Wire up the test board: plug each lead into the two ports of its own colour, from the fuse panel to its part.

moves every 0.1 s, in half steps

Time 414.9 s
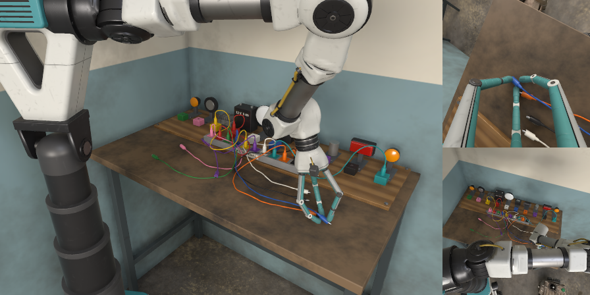C527 R568648434525595481424532557016t500484700i512507700m487507699e543507390

R499506497494500493500m504497500
Rt500502499i498499499m501499499
R502506496t500507498i492496496m507496497e503514508
Rt500507498i491495496m508496497
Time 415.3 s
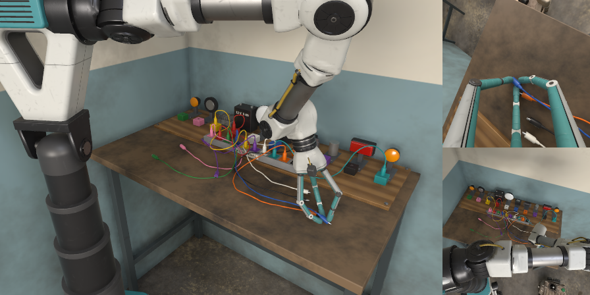C527 R568648434528593478425536556012t500486698i509506699m490506699e544508392

R501502498
R498486499t500506499i491493496m508494497
R496468500t500507499i490492496m510493496
R494446504t500508498i488492495m511493495
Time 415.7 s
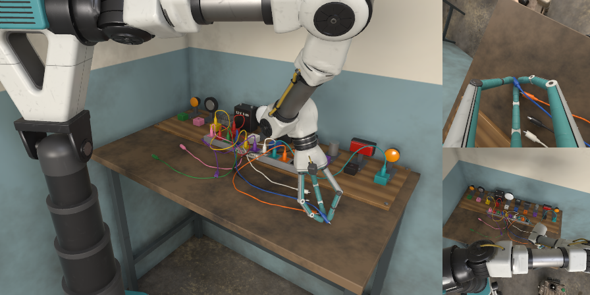C527 R568646434528594479425535556010t500487699i509505699m490505699e543508390

R491434505t500509497i487492495m513494495
R492444503t500510496i486492494m513493494
Rt500511496i485491493m514493494
hold
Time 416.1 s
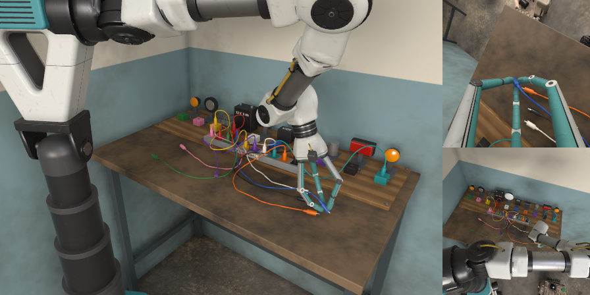C527 R568638434528594479425535556009t500487698i508505699m491505698e540504386

hold
hold
hold
Rt500516494i479487490m521489491
Rt500517494i477487489m522488490e507488518
